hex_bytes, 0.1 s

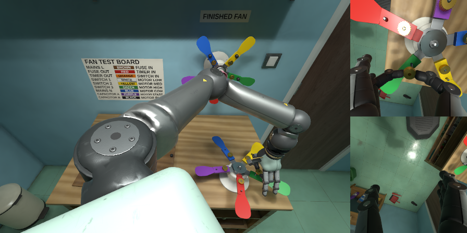R 537 331 -121, 0 100 0, -44 0 90, 126, tips 0 -75 145, 23 74 147, 0 74 147, -23 74 147. L 367 642 332, 1 100 -1, -13 1 99, 18, tips 0 21 128, 23 -84 143, 0 -15 131, -23 -83 143. Base. Head 64 42. Camera 784, 0 67 74, 100 0 0

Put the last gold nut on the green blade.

8008008008008008000008008008008008008008008008008008008008017FD806800800800F7F800800800800800800800800800800800800800800800800800
